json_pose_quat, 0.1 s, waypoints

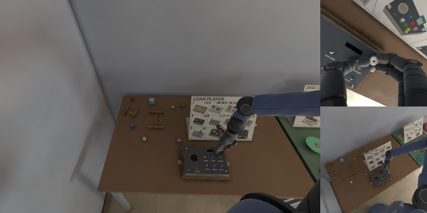R 476 -483 63, 0 0 -100, 28 -96 0, 13, tips 0 -20 158, 15 16 159, -15 15 160. Base. Camera 132 -28 923, 66 -15 -74, -23 -97 -1
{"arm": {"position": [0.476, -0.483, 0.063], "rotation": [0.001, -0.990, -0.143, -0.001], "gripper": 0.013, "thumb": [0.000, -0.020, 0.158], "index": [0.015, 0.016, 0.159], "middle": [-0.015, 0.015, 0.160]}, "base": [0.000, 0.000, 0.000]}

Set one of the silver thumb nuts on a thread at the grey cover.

{"arm": {"position": [0.476, -0.482, 0.061], "rotation": [0.003, -0.990, -0.141, -0.002], "gripper": 0.000, "thumb": [0.000, -0.017, 0.157], "index": [0.015, 0.012, 0.158], "middle": [-0.015, 0.012, 0.159]}, "base": [0.000, 0.000, -0.001]}
